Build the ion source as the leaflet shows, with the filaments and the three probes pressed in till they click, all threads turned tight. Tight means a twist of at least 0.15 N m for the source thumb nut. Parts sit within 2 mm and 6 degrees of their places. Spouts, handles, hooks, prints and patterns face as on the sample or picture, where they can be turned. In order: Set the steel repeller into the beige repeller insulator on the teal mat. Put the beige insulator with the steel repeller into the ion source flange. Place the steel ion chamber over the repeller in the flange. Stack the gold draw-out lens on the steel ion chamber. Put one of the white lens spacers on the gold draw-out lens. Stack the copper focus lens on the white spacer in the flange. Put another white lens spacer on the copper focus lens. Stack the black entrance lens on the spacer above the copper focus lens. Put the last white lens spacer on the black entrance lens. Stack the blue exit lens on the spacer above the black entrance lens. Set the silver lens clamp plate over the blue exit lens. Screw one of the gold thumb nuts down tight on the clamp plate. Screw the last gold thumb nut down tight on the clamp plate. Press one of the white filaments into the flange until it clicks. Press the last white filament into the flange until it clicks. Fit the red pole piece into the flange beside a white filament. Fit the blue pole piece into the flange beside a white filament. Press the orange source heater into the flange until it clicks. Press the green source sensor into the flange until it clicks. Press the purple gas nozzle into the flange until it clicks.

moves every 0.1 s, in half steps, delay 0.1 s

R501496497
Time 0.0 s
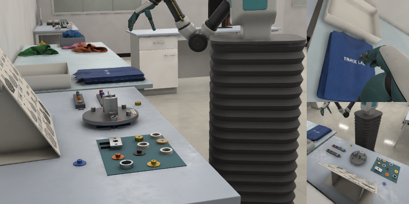C514 R484535753500600500401500511096t515488623i521606624m504606625r487607622l472604602e554550742

Rm500498500
Ri498500500m500481499r500489501l500498501
Ri496500500m500456485r500458494l502476507
Ri495500500m502446462r502437467l506446496
Rm502461457r503451448l507440468
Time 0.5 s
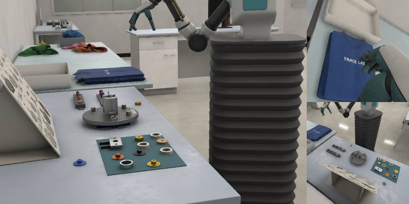C514 R484535753500600500401500511091t515488623i519605624m504582622r487588622l472596606e554550742

Ri498500500m502484471l505464455
Rl501490466
Rm500499494l500501485
Rm500500495r500501495
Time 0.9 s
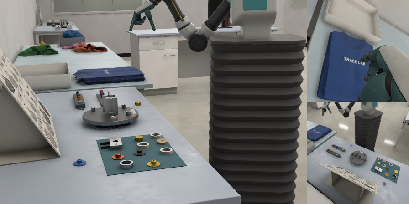C514 R484535753500600500401500511072t515488623i515605624m506544579r490539571l479538566e554550742

Rl500501497 B500504505
B500514518
B501527535
R501494486 B500540550
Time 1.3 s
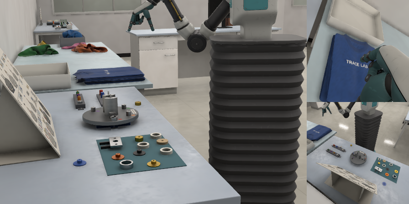C514 R481536747500600499400500507072t515488623i515606624m506544574r490540566l478539560e552550739

B500550561
B500555568
B500556570
B499551565
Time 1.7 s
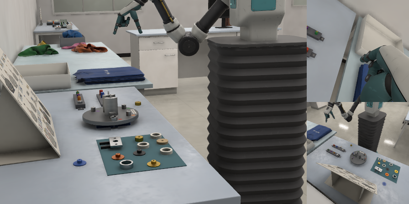C514 R467535701500600500401500489072t515488623i515606624m506544574r490540566l478539560e539550709

B499544556
B499532542
B500520525
hold
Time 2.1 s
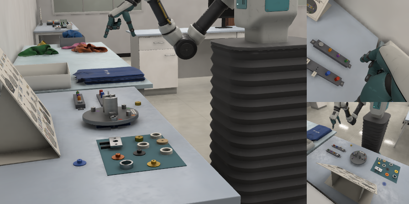C514 R464535667500600500403500475072t515488623i515606624m506544574r490540566l478539560e533550683

hold
hold
hold
hold
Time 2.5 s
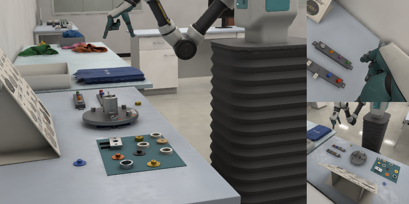C514 R463536665500600500403500474072t515488623i515606624m506544574r490540566l478539560e532550680

hold
hold
hold
hold
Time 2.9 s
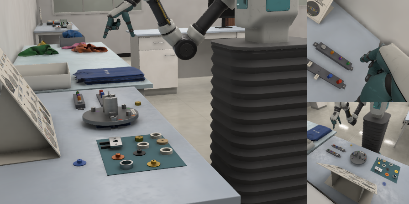C514 R463535664500600500403500474072t515488623i515606624m506544574r490540566l478539560e532550679

R502496499
R499498491500496500500
R492504479501490497500
R482514466501482497500
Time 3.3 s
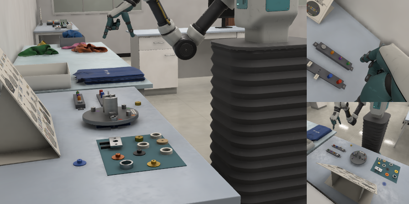C514 R463535664500600500404500472072t515488623i515606624m506544574r490540566l478539560e532550679

R473520451501474495500
R466526434501464495500
R464530417501456495500
R464534400500450496500
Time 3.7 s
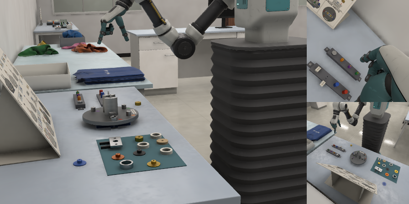C514 R457540654505600501411505455072t515488623i515606624m506544574r490540566l478539560e530548671

R469532388499446498500
R474530378497442499500
R482526371497442502500
R491522371496444505500
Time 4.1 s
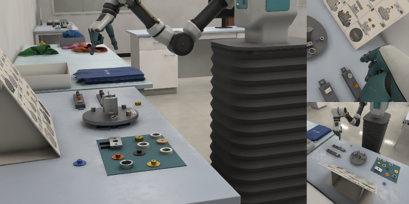C514 R451547632506600502434506426072t515488623i515606624m506544574r490540566l478539560e526544656

R499516377495448508500
R506510392495454508500
R509506409496460505500
R507504430496470505500
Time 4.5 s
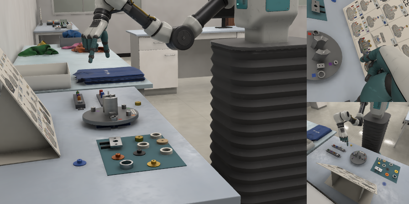C514 R450551610502600501462502408072t515488623i515606624m506544574r490540566l478539560e525537643

R508502455498482504500
R506498478
hold
hold
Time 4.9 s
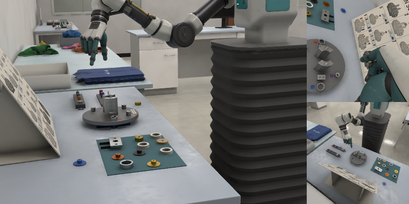C514 R450551602500600500473500404072t515488623i515606624m506544574r490540566l478539560e525534638

R503498501
hold
R502502499
R502514499e498516501
R502532499e497536499
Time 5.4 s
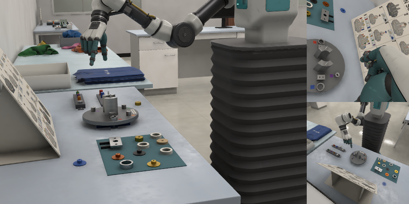C514 R450552602500600500472500404072t515488623i515606624m506544574r490540566l478539560e525534638

R504548500e497554499
R502548499e496556498
R502540499e493552497
R503526498e493542497
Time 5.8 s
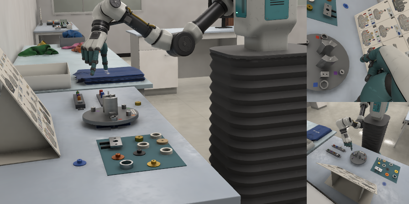C514 R450562602500600500472500404072t515488623i515606624m506544574r490540566l478539560e525543638

R503506498
hold
hold
hold
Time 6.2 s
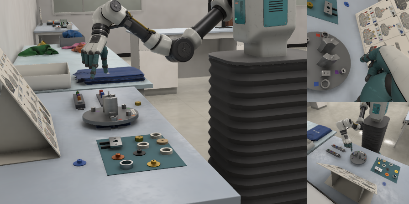C514 R450563602500600500472500404072t515488623i515606624m506544574r490540566l478539560e524548637

hold
R493508509500506500500t500502501i500498501
R485518518500514500500t500512502i500489502
R479526527500518500500t500512501i500488501
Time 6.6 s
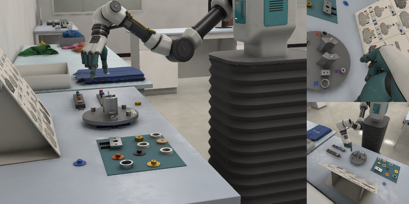C514 R450564602500600500471500404071t515488623i515605624m506544574r490540566l478539560e524548638

R477528528500520500500t500512501i500490500
R477528528500520500500t500507500i500495497
R477528528500522500500i500491488
R476528526501522502500t500501497i501488482
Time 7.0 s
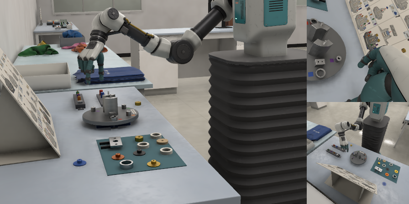C514 R445570608500600500458500409047t515504626i515589624m506544574r490540566l478539560e524551642

R474528527501522502500t500505493i501490486
R476528526501520502500t501511485i501491493
R477526528500520500500t501510484i501490499
R477528528500520500500t500510489i500495500
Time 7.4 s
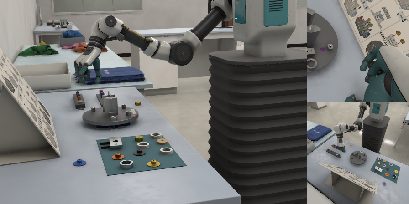C514 R439576614500600500445500416031t516513614i517574608m506544574r490540566l478539560e524552645

R475526529501522502500t500509495i500495500
R476528526501522502500t501510499
R477526528500522500500t500503499i501494498m500500499r500500499l501500499
R477528528500520500500i500499500m501500500r499500500l501500500
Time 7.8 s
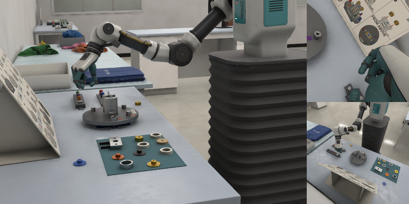C514 R434582619500600500434500425016t517524607i517567608m506544574r490540566l478539559e524553648

R475526529500520500500t500502500m500500501r500500501
R476528526501520502500t501502500i500500501m500500501r500500501
R476526526501520502500t501508497i502492496m500500498r500500498l500500499
R478526525501520502500t500501500i500501500m500500499r500500499l500499500
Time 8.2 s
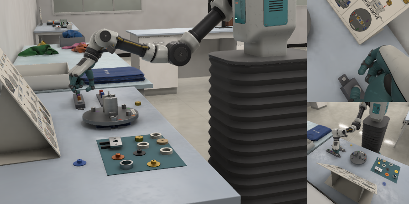C514 R430587624501600500426500433014t517526606i517566608m506543574r490540567l479539559e523553651

R479520524500518500500i499503501m500500501l500500501
R488512514500512500500m500500501r500500501l500500501
hold
hold
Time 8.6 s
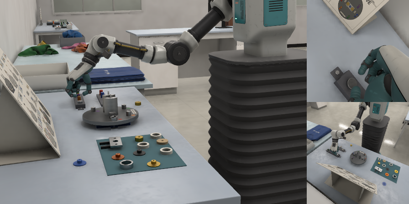C514 R426592629501600500418501442013t517527606i517566608m506543574r490540566l479539560e522553653

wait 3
R503496498
R503494498
hold
R503494498
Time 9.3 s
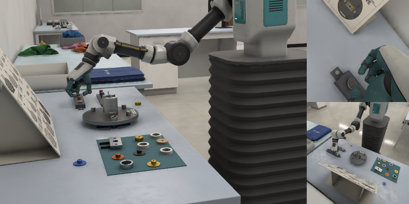C514 R426592629500600500418500443013t517527606i517567608m506543574r490540566l478539560e522553652

hold
hold
R503506501
R503516501
R501524502
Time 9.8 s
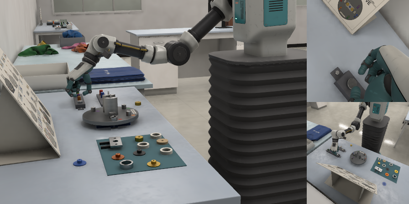C514 R426592629500600500418500443013t517527606i517567608m506543574r490540566l478539560e522553652

R500522500
R502520499
R502516499
R503510498
